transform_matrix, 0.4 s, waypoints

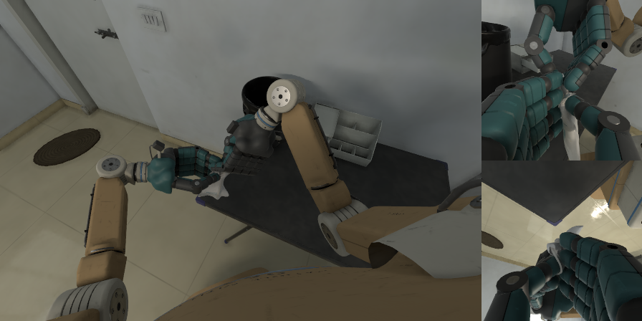R 442 -118 964, 5 55 -83, -100 8 -1, 0, tips 0 -14 180, 43 7 184, 14 7 184, -14 7 184, -43 7 184. L 450 -63 937, -21 -95 -22, -97 18 14, 1, tips 0 18 181, 43 -9 184, 14 -9 184, -14 -9 184, -43 -9 184. Camera 88 -27 1488, 55 -20 -81, -35 -94 0
right matrix: -0.066 -0.996 0.051 0.442 -0.829 0.084 0.553 -0.118 -0.556 -0.006 -0.831 0.964; gripper: 0.000; thumb: 0.000 -0.014 0.180; index: 0.043 0.007 0.184; middle: 0.014 0.007 0.184; ring: -0.014 0.007 0.184; little: -0.043 0.007 0.184
left matrix: 0.098 -0.973 -0.207 0.450 -0.249 0.177 -0.952 -0.063 0.964 0.145 -0.225 0.937; gripper: 0.001; thumb: 0.000 0.018 0.181; index: 0.043 -0.009 0.184; middle: 0.014 -0.009 0.184; ring: -0.014 -0.009 0.184; little: -0.043 -0.009 0.184

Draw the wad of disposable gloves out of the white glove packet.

right matrix: -0.070 -0.996 0.052 0.442 -0.828 0.087 0.554 -0.124 -0.556 -0.004 -0.831 0.968; thumb: 0.000 0.014 0.166; index: 0.043 -0.005 0.178; middle: 0.014 -0.005 0.178; ring: -0.014 -0.005 0.178; little: -0.043 -0.005 0.178
left matrix: 0.098 -0.973 -0.207 0.450 -0.251 0.177 -0.952 -0.062 0.963 0.146 -0.227 0.936; gripper: 0.000; thumb: 0.000 0.010 0.178; index: 0.043 -0.004 0.182; middle: 0.014 -0.004 0.182; ring: -0.014 -0.004 0.182; little: -0.043 -0.004 0.182
